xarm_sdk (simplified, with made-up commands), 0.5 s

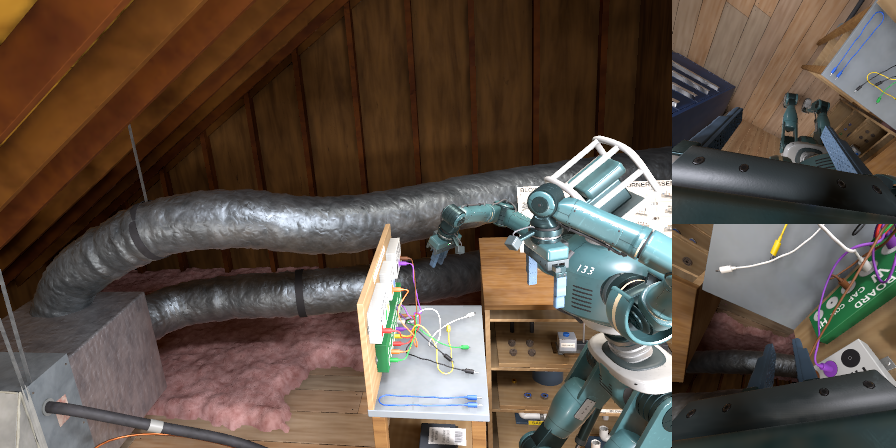R 366 -452 239, 20 -38 -90, 89 45 1, 25. L 331 250 448, 0 0 -100, 0 -100 0, 110. Base. Camera 886 1316 1038, -10 -94 -32, -98 14 -11
right.set_servo_cartesian([365.7, -451.7, 239.3, 179.3, 25.5, 116.5])
right.set_gripper_position(190)
left.set_servo_cartesian([331.2, 250.2, 448.2, 180.0, 0.0, 0.0])
left.set_gripper_position(850)
base.move(0.0, 0.0, 0.0)

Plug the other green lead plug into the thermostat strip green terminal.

right.set_servo_cartesian([347.7, -387.5, 203.3, 179.6, 26.9, 94.0])
left.set_servo_cartesian([331.1, 250.3, 448.2, 180.0, 0.0, 0.0])
base.move(0.1, -0.1, 0.0)
